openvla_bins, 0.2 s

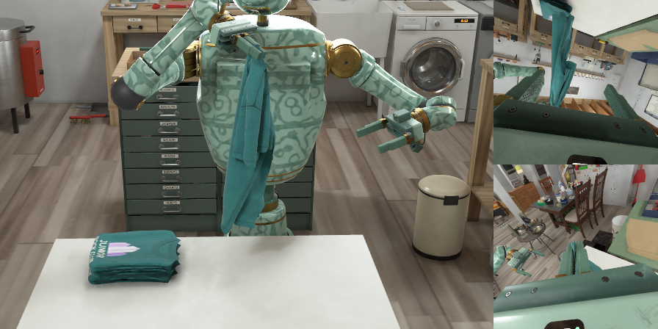R 29 -265 1690, 64 58 -50, -73 27 -63, 5. L 326 -63 1841, -92 36 -18, 32 37 -87, 110. Base. Camera 1803, 1 -92 -38

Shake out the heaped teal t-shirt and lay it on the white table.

127 125 130 128 110 121 8 124 138 130 128 130 127 255 128 128 128
